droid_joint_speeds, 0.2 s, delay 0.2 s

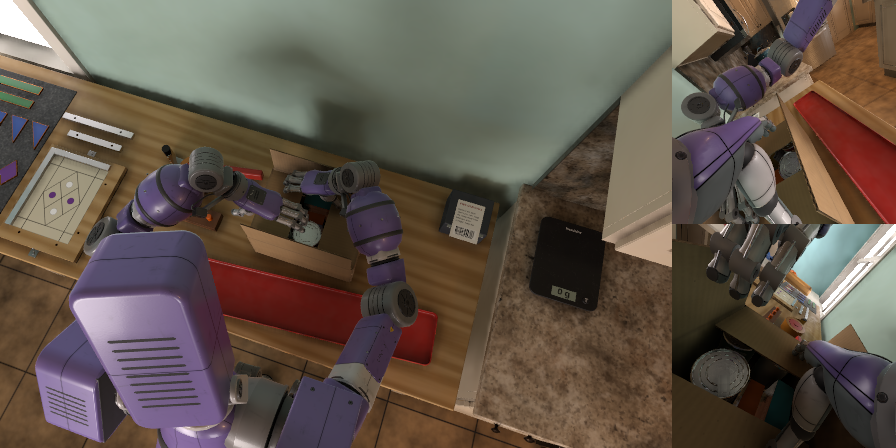R joints 78 14 -47 66 77 -80 -53, 554 1 132, 0 1 -100, 4 100 1, 96, tips 16 -37 106, 21 130 107, 4 131 108, -13 131 104. L joints 70 37 -38 110 85 -88 -28, 433 73 223, 0 -3 -100, -8 100 -3, 96, tips 15 36 106, 21 -130 107, 4 -130 108, -13 -131 104. Torso joints 478. Base. Camera 132 -187 1219, 33 10 -94, 31 -95 1

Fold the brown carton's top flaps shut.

[0.00, 0.00, 0.00, 0.00, 0.00, 0.00, 0.00, 0.00, 0.000, 0.000, 0.000, 0.000, 0.000, 0.000, 0.000, 0.000, 0.000, 0.000, 0.000, 0.000, -0.34, 0.48, 0.32, 0.75, 0.29, 0.07, 0.50, 0.00, 0.000, 0.000, 0.000, 0.000, 0.000, 0.000, 0.000, 0.000, 0.000, 0.000, 0.000, 0.000, 0.000, 0.000, 0.000, 0.00]
